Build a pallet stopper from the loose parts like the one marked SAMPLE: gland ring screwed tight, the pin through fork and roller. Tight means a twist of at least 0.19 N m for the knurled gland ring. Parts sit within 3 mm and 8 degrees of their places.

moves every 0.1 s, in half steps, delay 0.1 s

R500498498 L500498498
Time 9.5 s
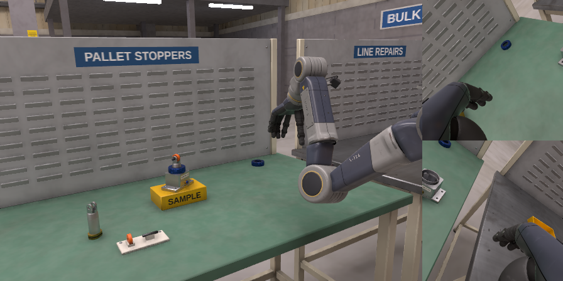C512 R680567530500600500469500595096t515488623i521606624m504606625r487607622l472604602e748560481 L560554499500600500531500405096t515512623i521394624m504394625r487393622l472396602e566570438

R500492498 L500494498
R500480498e498482502 L500480498e500480502
R500464498e498466500 L500462498e500464500
R500454496e500456500 L500454496e500456500
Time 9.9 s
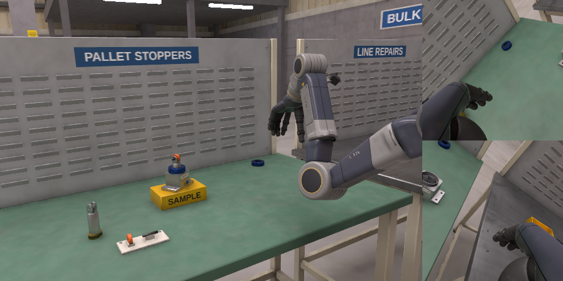C512 R680564531500600500469500595096t515488623i521606624m504606625r487607622l472604602e748559481 L560551500500600500531500405096t515512623i521394624m504394625r487393622l472396602e566568438

R500458496e500458500 L502458496e500460500
R500468498e500466498 L500466498e502466498
R500484498e498482498 L500482498e502482498
hold
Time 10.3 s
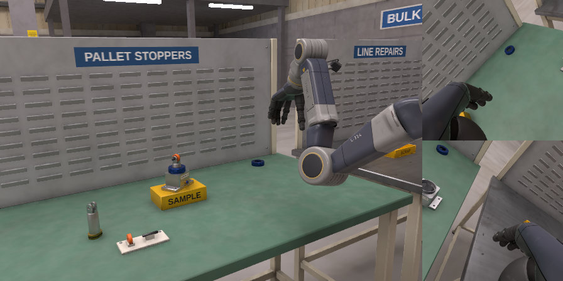C512 R680556530500600500469500595096t515488623i521606624m504606625r487607622l472604602e748550481 L560543499500600500531500405096t515512623i521394624m504394625r487393622l472396602e566559438

R500498498
hold
hold
hold
B503502502
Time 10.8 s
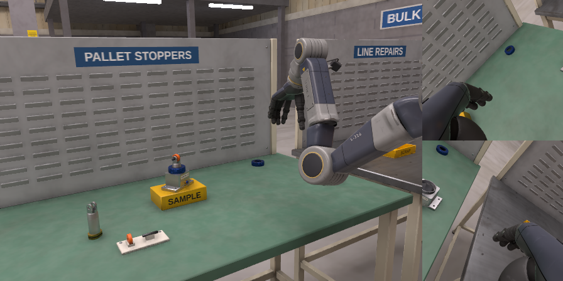C512 R680556530500600500469500595096t515488623i521606624m504606625r487607622l472604602e748549481 L560543499500600500531500405096t515512623i521394624m504394625r487393622l472396602e566558438

B511506505
B520511508
B528516512
B536520515
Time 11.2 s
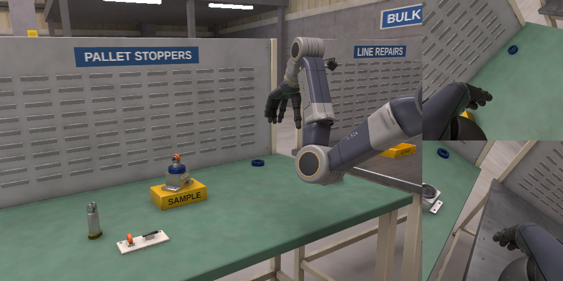C512 R675555533499600500468500595096t515488623i521606624m504606625r487607622l472604602e743549486 L556542501500600500532500405096t515512623i521394624m504394625r487393622l472396602e561558440

B542524518
B546527520
B549528521
B551529522
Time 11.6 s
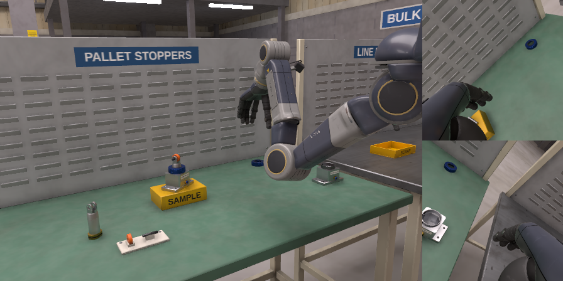C512 R651556549500600500463500593096t515488623i521606624m504606625r487607622l472604602e722549503 L533543509500600500537500407096t515512623i521394624m504394625r487393622l472396602e543558448

B551530522
B549529522
B546526520
B542524518
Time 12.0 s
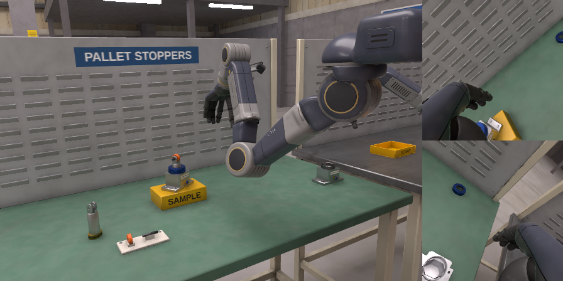C512 R621556564500600500456500590096t515488623i521606624m504606625r487607622l472604602e695549524 L506543517500600500544500410096t515512623i521394624m504394625r487393622l472396602e520558457

B536521516
B529516513
B521511509
B512507505
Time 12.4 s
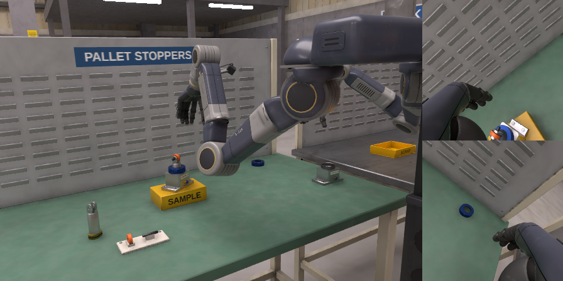C512 R599556574500600500452500588096t515488623i521606624m504606625r487607622l472604602e674549538 L487543521500600500548500412096t515512623i521394624m504394625r487393622l472396602e503558462

hold
hold
hold
hold
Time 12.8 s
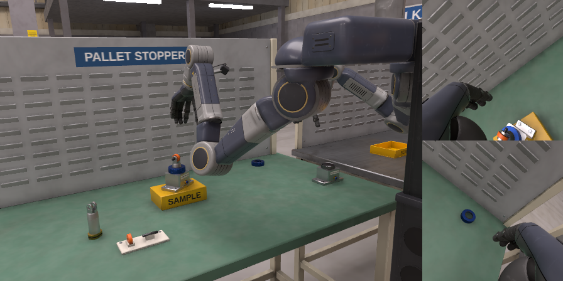C512 R594556576500600500451500587096t515488623i521606624m504606625r487607622l472604602e670549541 L482542522500600500549500413096t515512623i521394624m504394625r487393622l472396602e500558463

hold
hold
hold
L502498496
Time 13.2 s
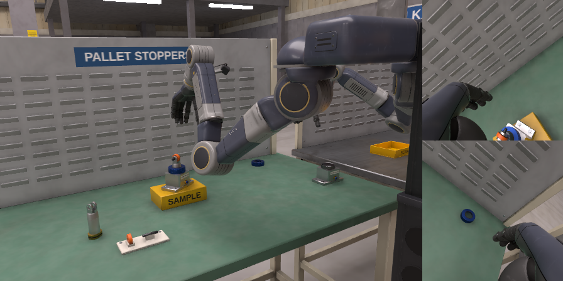C512 R594556576500600500451500587096t515488623i521606624m504606625r487607622l472604602e670549541 L482543522500600500549500413096t515512623i521394624m504394625r487393622l472396602e500558463

hold
hold
hold
Lr500504501
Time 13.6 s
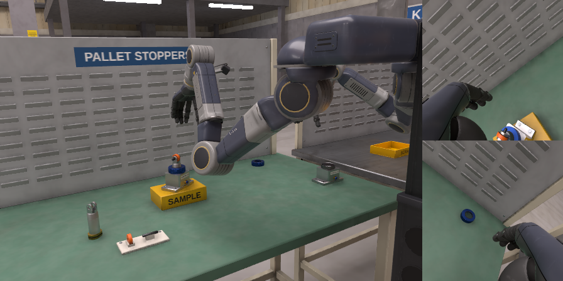C512 R594556576500600500451500587096t515488623i521606624m504606625r487607622l472604602e670549541 L482542522500600500549500413096t515512623i521394624m504394625r487393622l472396602e500558463

Li501500500m501500500r500524499l501512505
Li502500500m502500500r501558481l504543504
Li502500500r502558455l507562480
Lr502535452l505548456
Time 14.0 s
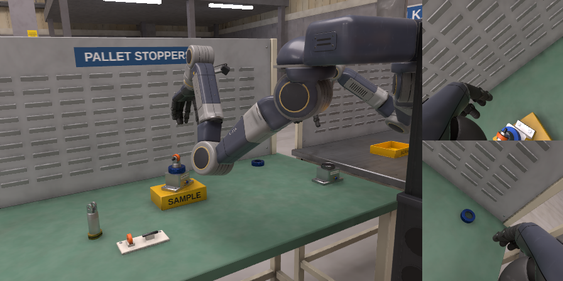C512 R594556576500600500451500587096t515488623i521606624m504606625r487607622l472604602e670549541 L482543522500600500549500413096t515512623i522395624m505394625r487426619l473415609e500558463

Lr501509470l502519458
Lr501501490l500501479
hold
Lr500499495l501499497
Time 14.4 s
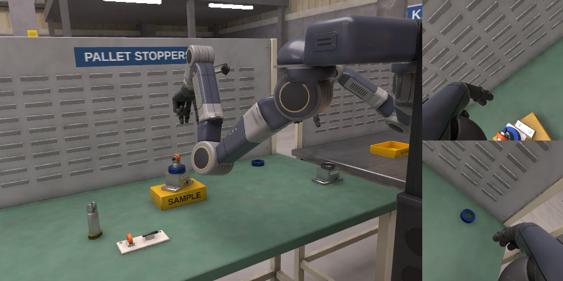C512 R594556576500600500451500587096t515488623i521606624m504606625r487607622l472604602e670549541 L482543522500600500549500413096t515512623i523394624m506394625r490460571l478462563e500558463

Rr500497501
Ri501500500m501500500r500476499l501488505 Lr500500498
Ri502500500m502500500r501442481l505457504 Lr500500499
Ri502500500r502442455l507438480
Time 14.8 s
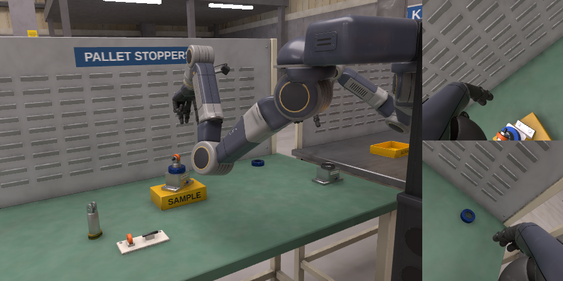C512 R594556576500600500451500587096t515488623i521606624m504606625r487598623l472601604e670549541 L482543522500600500549500413096t515512623i523394624m506394625r490460567l479461560e500558463

Rr503465451l505452456
Rl502481459
Rl500499478
Rr500500494l501501492
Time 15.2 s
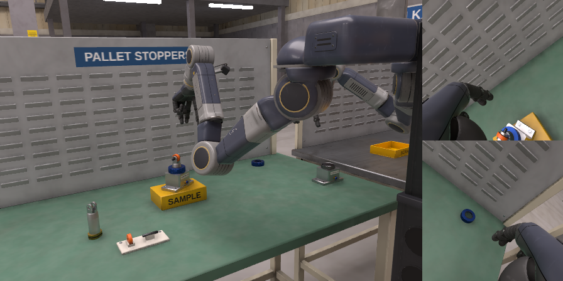C512 R594556576500600500451500587096t515488623i523606624m506606625r490540572l478538568e670549541 L482543522500600500549500413096t515512623i523394624m506394625r490460566l479461560e500558463

R502500496500498500500t500505501i500492501m500495500r500501496
R505506492500488500500
R509514489500476500500t500505501i501493500m500495500
R518524484500460500500t500505500m500495500
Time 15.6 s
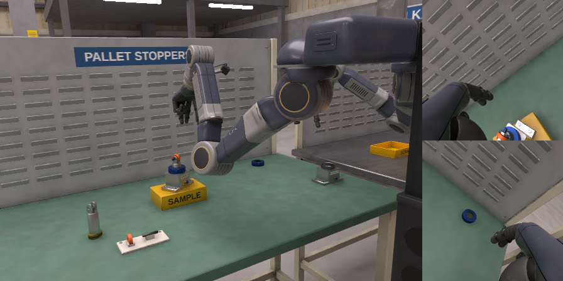C512 R594556576500600500450500586096t515491624i523600625m506603625r490540567l479539560e671550540 L482543522500600500549500413096t515512623i523394624m506394625r490460566l479461560e500558463

R522532476500446500500m501500500
R523536474500442500500t500511501i499495501m500495500r500500498l500501499
R523536474500440500500t500501500i500501500m500497500r500500499e528524461
R525538474500438500500e524520464
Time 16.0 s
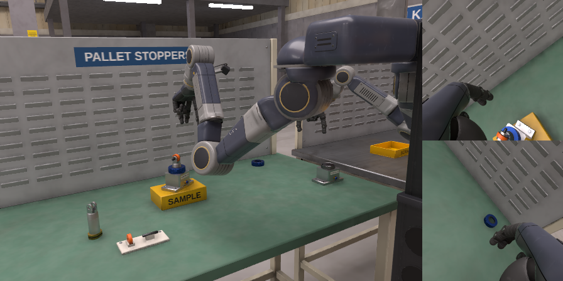C512 R598563571500600500420501560083t515499624i524595625m506599625r490540566l479539560e678557531 L482542522500600500549500413096t515512623i523394624m506394625r490460566l479461560e500558463

R525538474500438502500i500503500r500500501l500500501e515518471
R523538474500438502500e510514479
R525536474500438500500
R525536474500438498500
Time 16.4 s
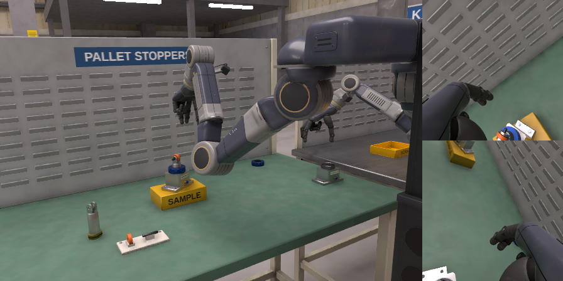C512 R603572566500600500401500517084t515498624i524597625m506596625r490540566l479539560e682561524 L482543522500600500549500413096t515512623i523394624m506394625r490460566l479461560e500558463

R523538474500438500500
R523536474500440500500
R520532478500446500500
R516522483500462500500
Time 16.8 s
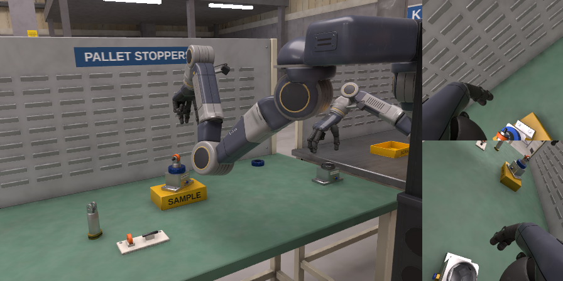C512 R609581560500600500405500470084t515498624i524597626m506596625r490540566l479539560e682562523 L482543522500600500549500413096t515512623i523394624m506394625r490460566l479461560e500558463

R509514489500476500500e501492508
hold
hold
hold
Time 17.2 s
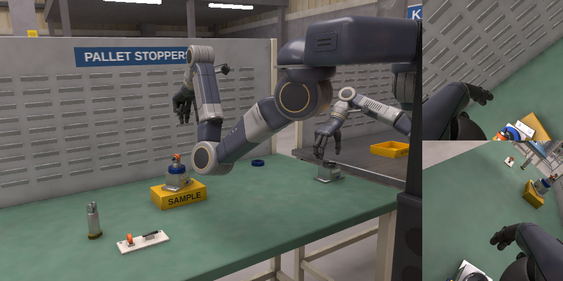C512 R611584558500600500413499451084t515498624i524597626m506596625r490540566l479539560e682561524 L482543522500600500549500413096t515512623i523394624m506394625r490460566l479461560e500558463

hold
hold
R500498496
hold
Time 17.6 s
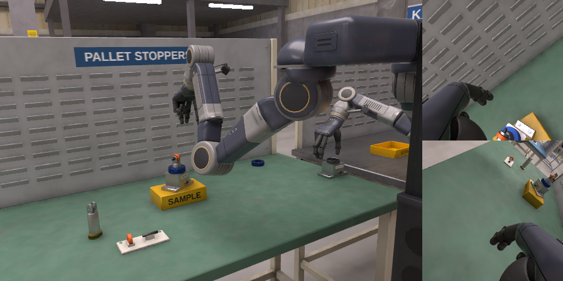C512 R611584558500600499413499451084t515498624i524597626m506596625r490540566l479539560e682561524 L482543522500600500549500413096t515512623i523394624m506394625r490460566l479461560e500558463

hold
R507500507
R514500517
R523498534
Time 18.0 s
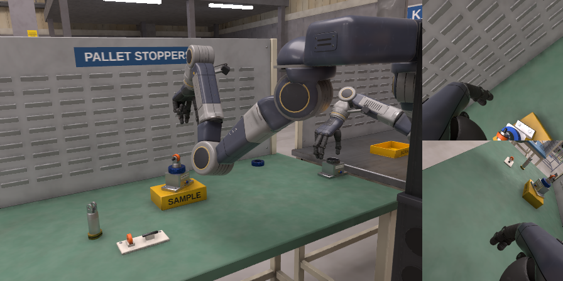C512 R611584559500600500413499451084t515498624i524597626m506596625r490540566l479539560e682561524 L482543522500600500549500413096t515512623i523394624m506394625r490460566l479461560e500558463

R531498549
R537500556
R535500554502500498500
R526498539
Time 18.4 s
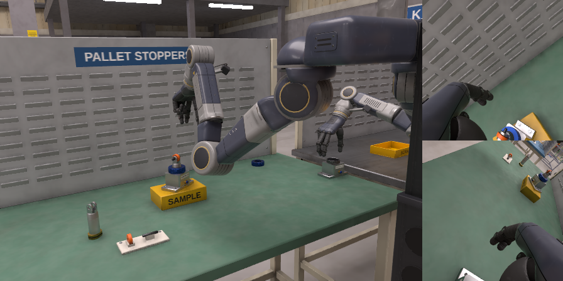C512 R618584569500600499413499451084t515498624i524597626m506596625r490540566l479539560e682557527 L482543522500600500549500413096t515512623i523394624m506394625r490460566l479461560e500558463

R516498522
R507498509
R502498502500500500500
hold
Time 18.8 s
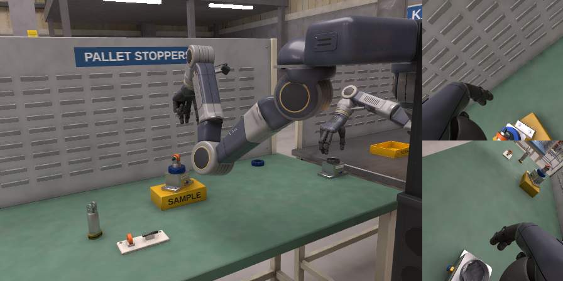C512 R622584575500600500413500451084t515498624i524597626m506596625r490540566l479539560e682554530 L482543522500600500549500413096t515512623i523394624m506394625r490460566l479461560e500558463

hold
R500514496e502500498
R500532496
R500552496
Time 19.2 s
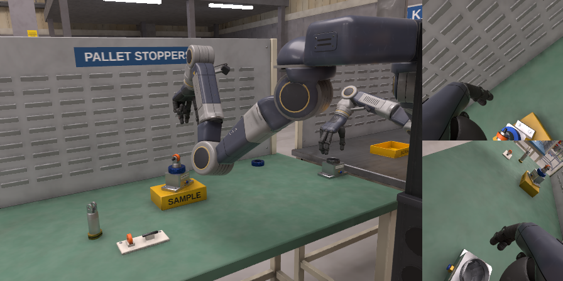C512 R622586576500600500413500451084t515498624i524597626m506596625r490540566l479539560e682554530 L482543522500600500549500413096t515512623i523394624m506394625r490460566l479461560e500558463

R500562498t500505500i500497500m500496500
R500554498t500506500i500496500m500495500
R500538498t500505500i500496500m500495500
R500520496i500496500m500496500
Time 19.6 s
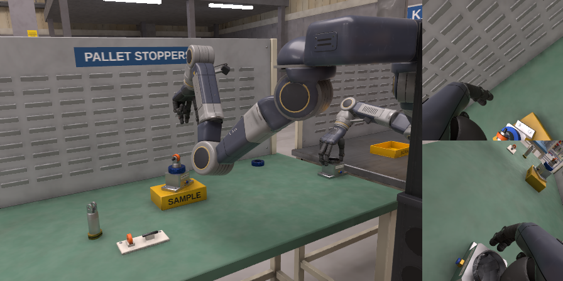C512 R622598576500600500413500451077t515502624i524594626m506593625r490540566l479539560e680559527 L482543522500600500549500413096t515512623i523394624m506394625r490460566l479461560e500558463

Rt500504500i500499500m500498500
Rt500512500i500496500m500495499r500500498l500500498
Rt500504500i500496500m500496500r500500499l500499500
Rt500499500i500496500m500495500r499500500
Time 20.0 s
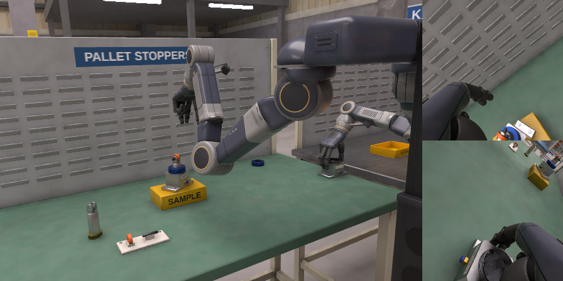C512 R622601575500600500413500451070t515506624i523591626m506589625r490540566l479539560e680560526 L482543522500600500549500413096t515512623i523394624m506394625r490460566l479461560e500558463

Rt500498500i500496500m500495501r500500501l500500501
Ri500496500m501500500
Ri500496500m500501500
Ri501500500
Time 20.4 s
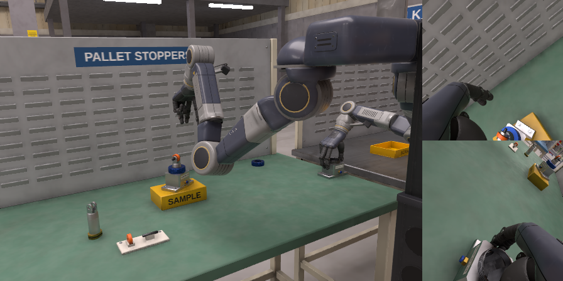C512 R622600575500600500413500451063t515507624i523586626m506585626r490540566l478539560e680560526 L482543522500600500549500413096t515512623i523394624m506394625r490460566l479461560e500558463

Rt500512500i500495500m500493499r500500499l501500499
Rt501525497i499489499m500487498r500500497l501500497
Rt502533494i499484498m500484496
Rt502531494i499484498r500500497l501500497
Rt502532494i499482498m499482497r500500497l501500497
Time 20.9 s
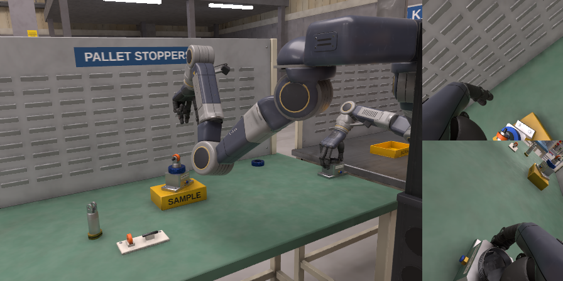C512 R622600575500600500413500451058t515511624i524584625m506584625r490540563l479539557e680560526 L482543522500600500549500413096t515512623i523394624m506394625r490460566l479461560e500558463

Rr500500497
Rr500500497l500500498
R500496498 L500500496t500496501i500507501m500504500
R500484498t502533493m500483496r500501497l500501498 L493502491t500488501i500515501m500512500
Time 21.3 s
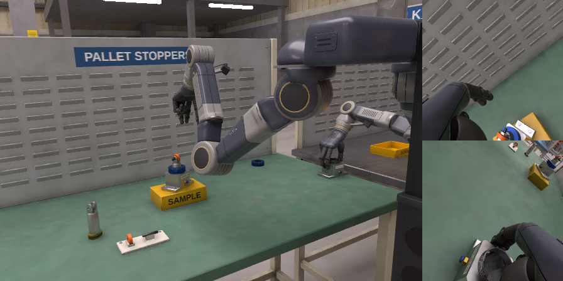C512 R622600575500600500413500451058t515510625i524583625m506583625r491540560l479539554e680560526 L482543522500600500549500413096t515512623i523395624m506394625r490460566l479461560e500558463

R500470498 L484508482i501514500m500512500
R492456495e505480513 L469516465t500487500i501511500m500512500
R483448488r499501499l500501499 L455524451t500488500i500512500m500512500
R464458478 L445528444t500487500i500506500m500512500
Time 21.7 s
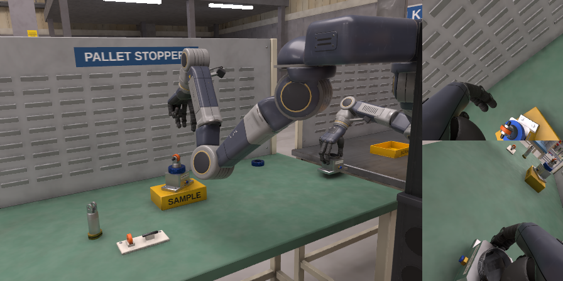C512 R621594575500600500413500451058t515510625i524583625m506583625r491541557l479540552e681558528 L477545517500600500549500413071t515497624i524413625m506409625r490460566l479461560e499560460

R445474470 L441532442t500494500i500505500m500505500
R425490464i498483498r500501499l500501499 L442532440t500496500i500503500m500505500
R416498460e469510513 L442532440t500496500m500502500l500500499
R412502457e466508515 L443532442t501483498i499509499m500509498r500500498l500500498
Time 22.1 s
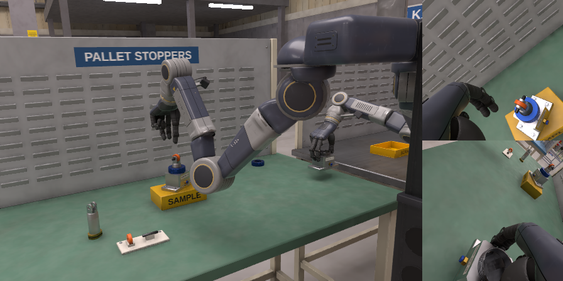C512 R610590570500600500413500451058t515510625i524583625m506583625r490542557l478541551e677559529 L466552507500600500549500413054t515488624i524420625m506418625r490460566l479461560e499565450

R412502455e462508516 L443532442t500496500i500503500m500503500r500500499l500501500
R412502455e458508518 L444530440t499504500i500498500m501499500r500500501
R412502457e454506520 L444532440t499508501r500500501l500500501
R412502457e452504519 L443532442m500498500
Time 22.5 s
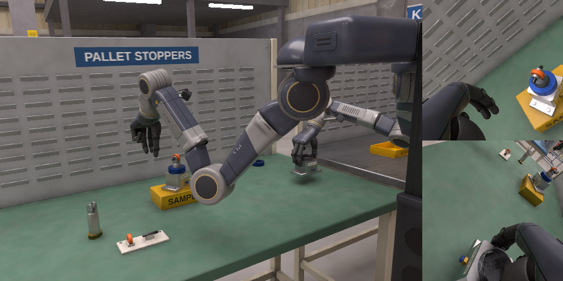C512 R590592561501600500413501451058t515510625i524583625m506583625r490542556l478542551e669561533 L453559494500600500549500413043t515481624i523424625m506422625r490460565l479461559e500568442

R414502457e448502519 L443530442
R416502458e446498519 L447528445
R423502462e448496517 L455526449
R445500470e461496512 L467518465
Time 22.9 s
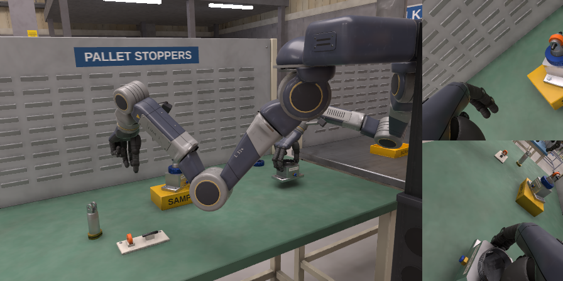C512 R570593551501600500413501451058t515510625i524583625m506583625r490542556l478542551e658561537 L440566482500600500549500413050t515486625i523421625m506421625r490460566l478461560e499569436

R468498483 L482510478
R487496493 L493502489
hold
R504494500500498502500
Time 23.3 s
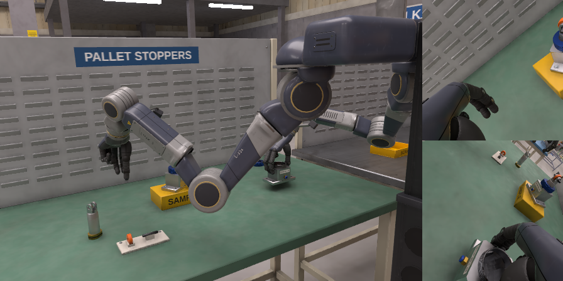C512 R560594547501600500413501451058t515510625i524583625m506583625r490542556l478542551e652561538 L434569476500600500549500413050t515486625i523421625m506421625r490460566l478461560e498569433

hold
hold
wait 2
L504496498
R504496498 L506496499
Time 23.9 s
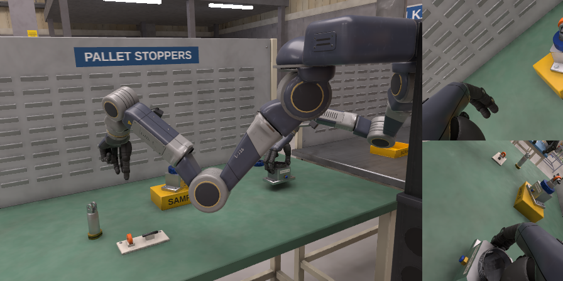C512 R561594547500600500413500450058t515510625i524583625m506583625r490542556l478542551e652561538 L435569476500600500549500413050t515486625i523421625m506421625r490460566l478461560e498569433

hold
hold
hold
R502502498
R502510498
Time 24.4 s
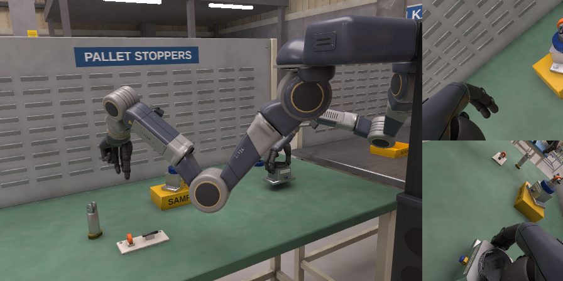C512 R561594547500600500413500450058t515510625i524583625m506583625r490542556l478542551e652561538 L435569476500600500549500413050t515486625i523421625m506421625r490460566l478461560e498569433

R504516498502500500500
R504518498
R502518498
R502514498
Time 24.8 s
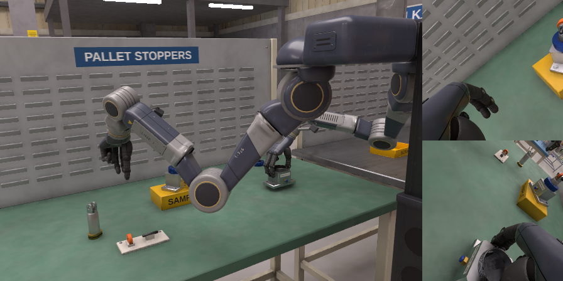C512 R561598547500600500413500450058t515510625i524583625m506583625r490542556l478542551e652563537 L435569476500600500549500413050t515486625i523421625m506421625r490460566l478461560e498569433

R502506498
hold
hold
R502500498t501517498i500492499m500491498
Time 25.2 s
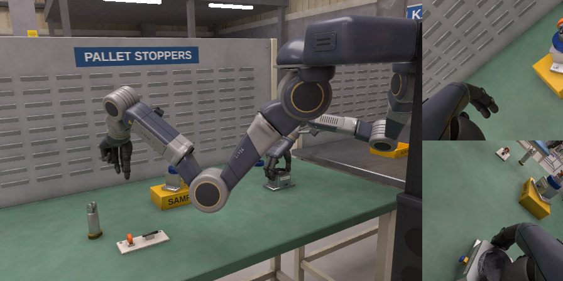C512 R561600547500600500413500450059t515510625i524583625m506583625r490542556l478542551e652564536 L435569476500600500549500413050t515486625i523421625m506421625r490460566l478461560e498569433

Rt501500500i500499500m500499500
Rt500499500i500502500m500502500
Rt500498500i500503500m500503500 L502498498
Rt500497500i500504500m500504500
Rt500495500i500505500m500505500r500499502l500499501
Rt500497500i500502500m500502500r500497503l501497503
Rt500499500r500499506l500499504
